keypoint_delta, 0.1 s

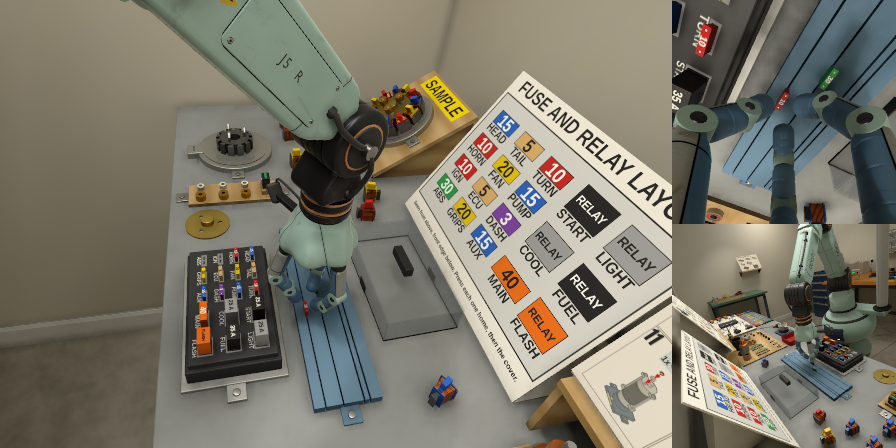R 4 468 383, -7 100 -1, 97 7 22, 18, tips 0 -17 146, 15 8 146, -15 8 146. Base. Camera 520, 6 66 75, 100 -9 0

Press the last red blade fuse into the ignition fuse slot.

R499500500497500498505500500t500500500i501500500m500500500 B500500500
